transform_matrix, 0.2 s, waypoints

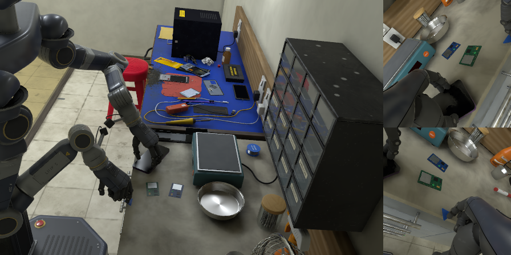R 326 -121 20, -11 2 -99, 97 -21 -11, 46, tips 15 4 124, 15 88 126, 6 44 75, -10 40 66, -21 39 59. L 401 67 22, 0 -1 -100, -89 46 -1, 53, tips 15 -22 125, 23 -88 126, 6 -91 125, -10 -40 58, -21 -40 53. Camera 469 -925 852, 7 82 -56, 99 -2 10
right matrix: 0.209 0.972 -0.107 0.326 0.978 -0.208 0.024 -0.121 0.001 -0.109 -0.994 0.020; gripper: 0.046; thumb: 0.015 0.004 0.124; index: 0.015 0.088 0.126; middle: 0.006 0.044 0.075; ring: -0.010 0.040 0.066; little: -0.021 0.039 0.059
left matrix: -0.458 -0.889 0.001 0.401 -0.889 0.458 -0.010 0.067 0.009 -0.006 -1.000 0.022; gripper: 0.053; thumb: 0.015 -0.022 0.125; index: 0.023 -0.088 0.126; middle: 0.006 -0.091 0.125; ring: -0.010 -0.040 0.058; little: -0.021 -0.040 0.053

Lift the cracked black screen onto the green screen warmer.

right matrix: 0.208 0.971 -0.121 0.325 0.978 -0.206 0.026 -0.121 0.000 -0.123 -0.992 0.018; thumb: 0.015 0.005 0.124; index: 0.016 0.088 0.126; ring: -0.010 0.040 0.067
left matrix: -0.458 -0.889 -0.001 0.401 -0.889 0.458 -0.010 0.067 0.009 -0.004 -1.000 0.021; gripper: 0.038; thumb: 0.018 -0.047 0.117; index: 0.022 -0.077 0.126; middle: 0.006 -0.077 0.124; ring: -0.010 -0.041 0.057; little: -0.021 -0.041 0.052
